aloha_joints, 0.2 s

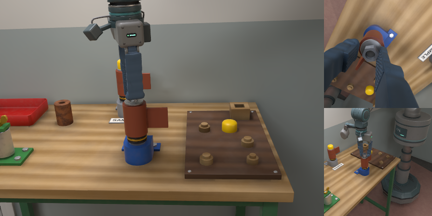R joints -15 62 55 0 63 161, 736 194 148, -1 1 -100, 56 -83 -1, 33. Torso joints 330. Camera 424 831 399, 33 -86 -39, -94 -34 -5
[-0.266, 1.089, 0.960, 0.008, 1.094, 2.815, 0.36, 0.330]

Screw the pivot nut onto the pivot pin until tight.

[-0.268, 1.108, 0.919, 0.008, 1.113, 2.302, 0.36, 0.330]
